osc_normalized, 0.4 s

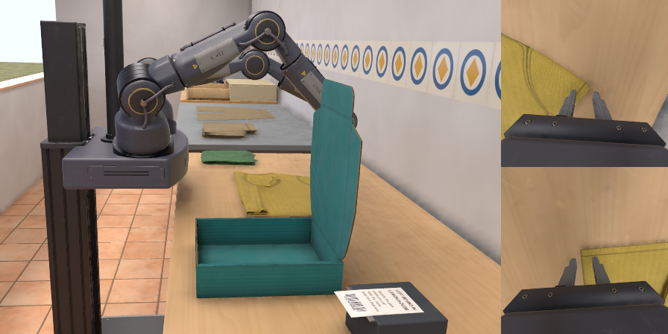R 584 -193 38, 0 0 -100, -100 0 0, 30. L 675 115 35, 0 0 -100, 100 -1 0, 31. Base. Camera 178 -1449 458, 13 96 -25, 99 -12 3

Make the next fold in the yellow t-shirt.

[-0.004, 0.003, -0.096, 0.000, 0.000, 0.000, 0.46, -0.006, 0.013, -0.097, 0.000, 0.000, 0.000, 0.44, 0.000, 0.000, 0.000]
